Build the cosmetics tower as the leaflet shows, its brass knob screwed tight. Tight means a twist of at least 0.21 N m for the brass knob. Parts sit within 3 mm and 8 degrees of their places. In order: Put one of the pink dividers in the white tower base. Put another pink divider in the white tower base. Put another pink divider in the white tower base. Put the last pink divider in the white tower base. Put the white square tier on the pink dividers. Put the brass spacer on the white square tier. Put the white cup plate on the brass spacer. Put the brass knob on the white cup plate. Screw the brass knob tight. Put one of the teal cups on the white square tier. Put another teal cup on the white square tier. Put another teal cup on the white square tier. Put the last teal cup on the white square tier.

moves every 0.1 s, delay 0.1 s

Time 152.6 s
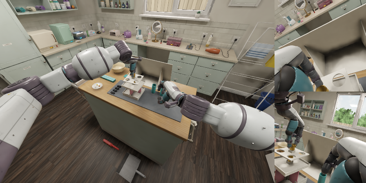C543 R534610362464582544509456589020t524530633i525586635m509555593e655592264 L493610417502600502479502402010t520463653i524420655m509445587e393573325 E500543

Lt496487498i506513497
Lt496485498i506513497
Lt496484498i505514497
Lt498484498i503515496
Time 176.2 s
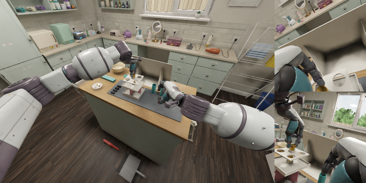C543 R534610362464582544509456589020t524530633i525586635m509555593e655592264 L493611417502600502479502402008t515461653i530420655m509445587e393573325 E500543

Lt497484498i503515497
Lt500485498i501515496
Lt495497499i503504499
Lt495500499i504501499
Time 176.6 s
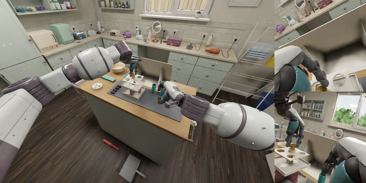C543 R534610362464582544509456589020t524530633i525586635m509555593e655592264 L493610417502600502480502402000t507456653i538425655m509445587e393573326 E500543

Lt494502500i504499500
Lt499504500i501497500
Lt506508500i493493500
Lt514510500i486491500
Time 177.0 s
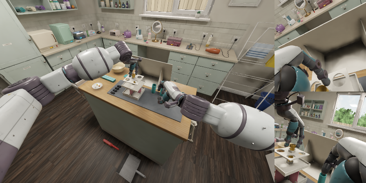C543 R534610361464582544509456589020t524530633i525586635m509555593e655592264 L493611417502600502479502402003t502458653i541423655m509445587e393573325 E500543

Lt517509500i484492500
Lt513503500i489498500
Lt507495499i495506499
Lt503488498i499512498
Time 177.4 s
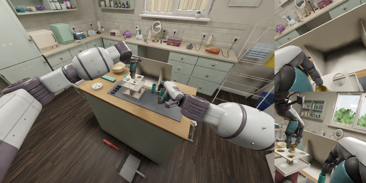C543 R534610362464582544509456589020t524530633i525586635m509555593e655592264 L493611417502600502479502402016t520467653i524416655m509445587e393573325 E500543

Lt502487497i501513497
Lt498488497
Lt497488497i503512497
Lt496488497i505512497
Lt495487497i506513497
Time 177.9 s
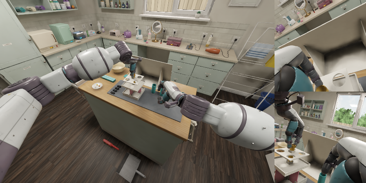C543 R534610362464582544509456589020t524530633i525586635m509555593e655592264 L493611417502600502479502402010t520463653i524419655m509445587e393573325 E500543

Lt494486498i506514497
Lt494484498i506515497
Lt494484498i504515497
Lt496483497i502516496
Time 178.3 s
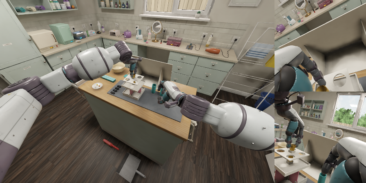C543 R534610362464582544509456589020t524530633i525586635m509555593e655592264 L493611417502600502480502402008t515461654i533421655m509445587e393573325 E500543

L500501500500501500500t498484497
Lt499490499i500509498
L498502502t494495499i502502499
L498502502t491499499i504498500
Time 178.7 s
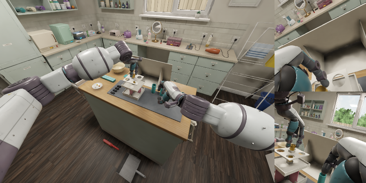C543 R534610362464582544509456589020t524530633i525586635m509555593e655592264 L493610417502600502479502402002t509458654i539426655m509445587e393573326 E500543

Lt495501499i502496500
Lt504507499i496492500
Lt513510500i488491500
Lt517510500i484492500
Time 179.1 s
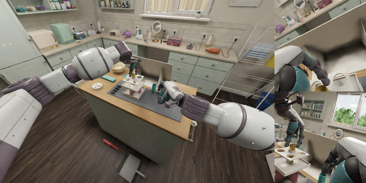C543 R534610361464582544509456589020t524530633i525586635m509555593e655592264 L493611417502600502479502402004t503458653i540422655m509445587e393573325 E500543

Lt499499500i501501500
Lt501500500i498500500m500500503
Lt506503500i495499500m500501506
hold
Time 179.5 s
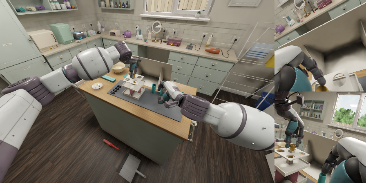C543 R534610362464582544509456589020t524530633i525586635m509555593e655592264 L493611417502600502479502402012t512464654i533417655m509445588e392573325 E500543

hold
Lt502500500i497501500
Lt501503500i498498500
Lt500505500i498496500
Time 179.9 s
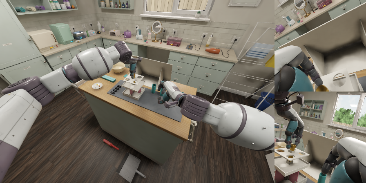C543 R534610362464582544509456589020t524530633i525586635m509555593e655592264 L493611417502600502479502402017t521468654i523415655m509446593e393573325 E500543

hold
hold
hold
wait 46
L500500501499500501500
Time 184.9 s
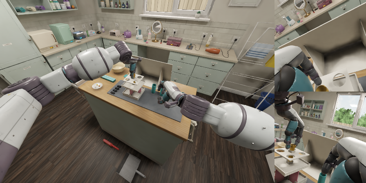C543 R534610362464582544509456589020t524530633i525586635m509555593e655592264 L493611417502600502479502402024t521473654i522411655m509446593e393573325 E500543

L501500502498500502500
L501500502
L501500501499500501500
hold
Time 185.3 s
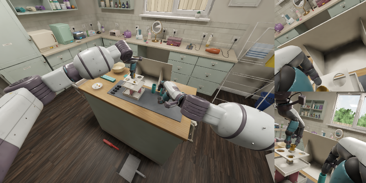C543 R534610362464582544509456589020t524530633i525586635m509555593e655592264 L493611418500600500479500402024t521473654i522411655m509446593e394573326 E500543

hold
hold
Lt500494500i500505500
Lt500490500i501509500
Lt500488500i501511500
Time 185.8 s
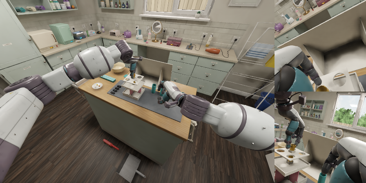C543 R534610362464582544509456589020t524530633i525586635m509555593e655592264 L493611418500600499479499402023t521472654i522412655m509446593e394572326 E500543

Lt500494500i501507500
Lt500498499i500502499
Lt501489497i502511497m500500498
Lt502480494i503520494m500501496
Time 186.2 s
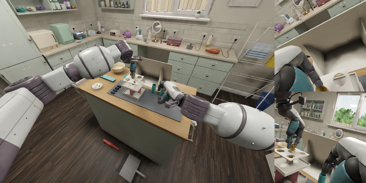C543 R534610362464582544509456589020t524530633i525586635m509555593e655592264 L493611418500600499479499402012t521465654i523420655m509446593e394572326 E500543

Lt503473491i505526491
Lm500500496
Lt503473491i504526491m500500496
L501500500500502500500m500500496
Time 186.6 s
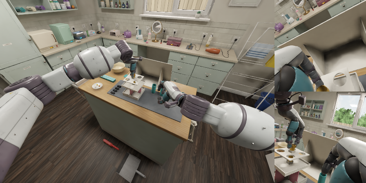C543 R534610362464582544509456589020t524530633i525586635m509555593e655592264 L493611418500600500479500402009t522464653i525421655m509446588e394572326 E500543

L501500500500506500500m500500496
L501500501500509500500
L501500501500512500500m500500496
L501500500500513500500
